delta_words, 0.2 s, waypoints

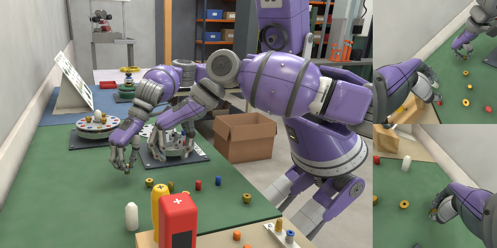R -161 391 715, 0 100 0, -66 0 -75, 8, tips 15 34 124, 24 56 125, 6 59 125, -10 41 59. L -23 282 575, 0 100 0, 99 0 10, 33, tips 15 -23 125, 24 -71 126, 6 -71 126, -10 -40 66. Base. Camera 436, 1 34 94, 100 -2 0

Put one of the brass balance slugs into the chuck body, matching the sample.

R right 37 up 19 away 33 ccw 5 close 8t500506498i499498499m500497499r500501499 L away 1 tipaway 0t500501500i500499500m500500500r500500500 B500500500
